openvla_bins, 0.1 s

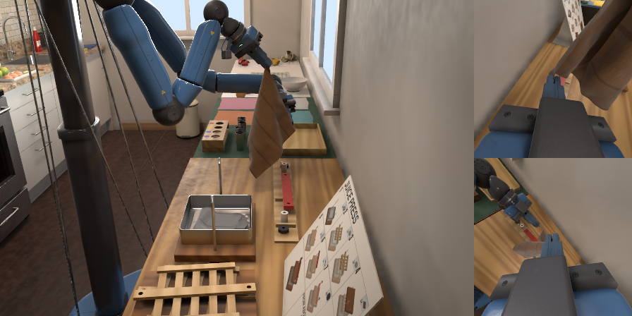R 94 -302 1348, 70 56 44, 66 -28 -70, 1. L 184 -123 1486, 21 72 -66, -98 19 -10, 2. Base. Camera 709, -3 -92 -40

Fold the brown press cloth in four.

128 128 128 118 122 123 1 128 122 133 138 127 121 0 128 128 128
